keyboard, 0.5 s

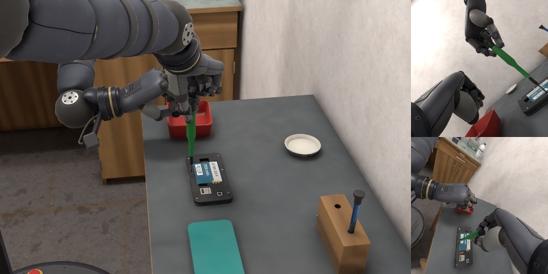R -28 468 777, 4 100 0, 32 -2 95, 1, tips 15 37 124, 16 61 125, 7 45 63, -10 43 56, -22 42 51. L -29 528 894, 85 49 20, -51 86 5, 0, tips 21 -44 81, 17 -48 124, 6 -44 74, -10 -40 66, -23 -38 60. Base. Camera 1489, 0 56 83, 100 1 0

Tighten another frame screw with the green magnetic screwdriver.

R> r1 w1 e30 x1
